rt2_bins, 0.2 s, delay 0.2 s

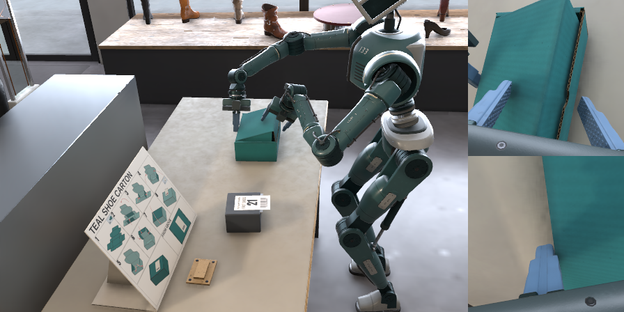R 598 -1 81, 6 42 -91, -100 -2 -7, 0. L 444 7 108, 42 -43 -80, -87 5 -48, 85. Base. Camera 399 1821 1060, 10 -85 -52, -99 -8 -7

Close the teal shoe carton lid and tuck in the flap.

0 128 128 128 128 128 128 254 127 128 124 128 127 128 59 128 128 128
